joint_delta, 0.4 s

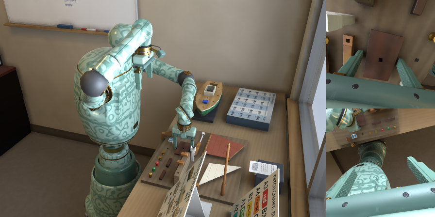R joints 148 47 -86 113 -97 143 -160, 303 -200 1278, 0 0 -100, 0 -100 0, 110. L joints 87 -2 -95 78 -132 101 -40, 447 -76 873, -1 1 -100, -100 1 1, 74. Torso joints 306. Base. Camera 752 -1245 1800, -29 82 -50, 94 33 -1

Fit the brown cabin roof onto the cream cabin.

L500500500501500500500475 B500500500
